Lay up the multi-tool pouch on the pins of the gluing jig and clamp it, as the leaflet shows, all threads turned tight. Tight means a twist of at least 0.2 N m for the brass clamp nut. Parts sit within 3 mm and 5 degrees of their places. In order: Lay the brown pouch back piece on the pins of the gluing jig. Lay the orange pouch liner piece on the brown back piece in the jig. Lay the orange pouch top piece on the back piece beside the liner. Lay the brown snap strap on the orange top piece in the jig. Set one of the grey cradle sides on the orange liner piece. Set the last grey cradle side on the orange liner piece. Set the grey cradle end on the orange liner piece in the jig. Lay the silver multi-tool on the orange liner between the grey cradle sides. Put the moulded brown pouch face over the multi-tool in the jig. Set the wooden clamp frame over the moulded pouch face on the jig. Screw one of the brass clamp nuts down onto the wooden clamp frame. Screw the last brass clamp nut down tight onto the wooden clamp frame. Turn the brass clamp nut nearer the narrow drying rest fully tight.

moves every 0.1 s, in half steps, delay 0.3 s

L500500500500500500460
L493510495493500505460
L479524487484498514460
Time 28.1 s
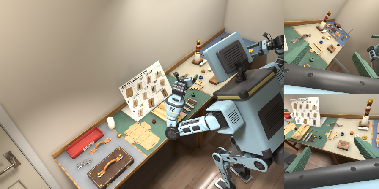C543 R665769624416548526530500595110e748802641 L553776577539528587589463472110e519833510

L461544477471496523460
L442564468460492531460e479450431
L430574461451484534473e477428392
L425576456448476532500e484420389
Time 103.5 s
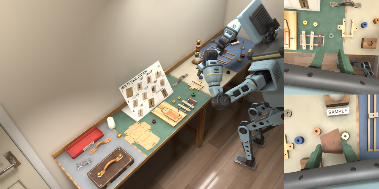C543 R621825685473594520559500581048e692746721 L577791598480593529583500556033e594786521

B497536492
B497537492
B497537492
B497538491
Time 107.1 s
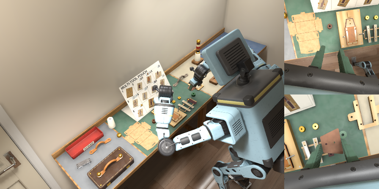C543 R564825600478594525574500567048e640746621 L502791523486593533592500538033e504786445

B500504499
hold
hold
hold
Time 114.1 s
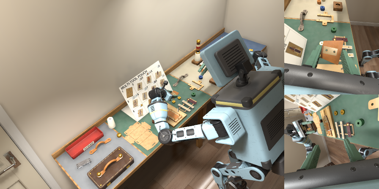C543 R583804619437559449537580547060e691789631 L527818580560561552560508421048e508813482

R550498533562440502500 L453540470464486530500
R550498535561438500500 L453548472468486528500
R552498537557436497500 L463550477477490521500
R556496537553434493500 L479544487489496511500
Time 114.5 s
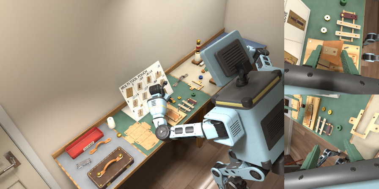C543 R594804626452579462505546589060e693783631 L517826573538586535567501426048e505804482

R552494535541444491500 L493532495
R545494530525464493500
R530496520513482496500 L500502500
R513500508504492499500
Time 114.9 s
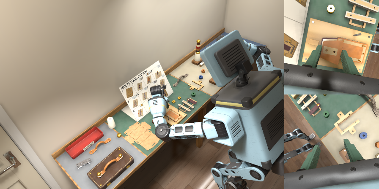C543 R605803634468592479460507592060e694779631 L510836569525594524571499430048e504803483

R502500502
hold
hold
L499516506
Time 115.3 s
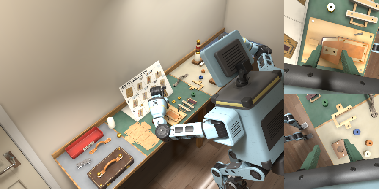C543 R611803638473595483449501586060e696778631 L510837569525594524571499429048e504803482

L500532512500502502500
L500538514
L498532512
L499518508502500500500
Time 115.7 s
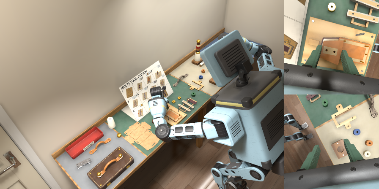C543 R610802638473595483449501586060e696778631 L510839570525594524571499429048e505804483

L500506502
hold
hold
hold
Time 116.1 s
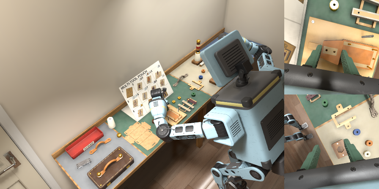C543 R610802638473595483449501586060e696778631 L510845572525594524570500429048e506806484

L500502500
L500506498498502498500
L500508498
L502510500500500500500
L502512500
L500512500
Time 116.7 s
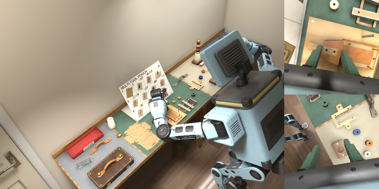C543 R610802638473595483449501586060e696778631 L510846572526594523570499428048e506806484

L498510500
L500510500
L500506500
hold
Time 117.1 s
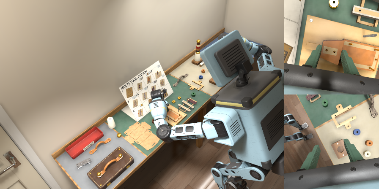C543 R610802638473595483449501586060e696778631 L510848572525594524570499428048e506807484

hold
L500500500500500500510
L500500500500500500509
hold
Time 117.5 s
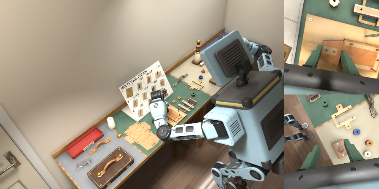C543 R610802638473595483449501586060e696778631 L510849572525594524570499428048e507808484

hold
L500496500
L500478500
L502458500
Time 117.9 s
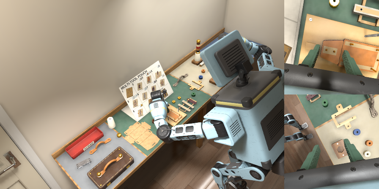C543 R610802638473595483449501586060e696778631 L510849572525594524570499428057e506808484

L506442503500496500500
L515440508498488502500
L538452519494472503500
L561472528492458503500
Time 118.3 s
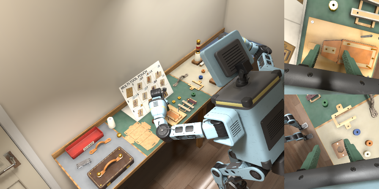C543 R610802638473595483449501586060e696778631 L511841572525594524571499429057e505805485

L568486533492446503500
L568496533492440503500e521514545
L568500533493438505500
L569500531495436505500
